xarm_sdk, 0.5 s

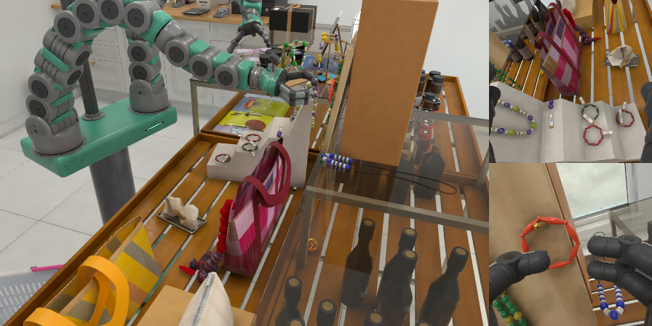R 880 91 471, 96 28 -7, 26 -94 -24, 30, tips 0 -26 130, 12 22 131, -12 21 131. L 499 312 467, 47 -76 -45, -88 -33 -35, 126, tips 0 75 145, 12 -74 147, -12 -74 147. Camera 1310 -810 850, -50 69 -53, 80 59 0
right.set_servo_cartesian([880.0, 90.6, 470.8, -105.8, -75.6, -58.4])
right.set_gripper_position(201)
right.move_thumb(0.0, -25.6, 129.8)
right.move_index(11.5, 21.5, 130.6)
right.move_middle(-11.5, 21.3, 130.9)
left.set_servo_cartesian([498.8, 312.3, 466.9, -142.5, -55.2, -101.5])
left.set_gripper_position(850)
left.move_thumb(0.0, 75.2, 145.4)
left.move_index(11.5, -74.1, 146.5)
left.move_middle(-11.5, -74.1, 146.5)

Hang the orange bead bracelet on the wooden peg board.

right.set_servo_cartesian([909.8, 92.9, 459.8, -105.4, -75.6, -58.8])
right.set_gripper_position(171)
right.move_thumb(0.0, -22.5, 129.5)
right.move_index(11.5, 21.4, 131.2)
right.move_middle(-11.5, 20.9, 131.0)
left.set_servo_cartesian([498.8, 312.3, 467.0, -142.5, -55.2, -101.5])
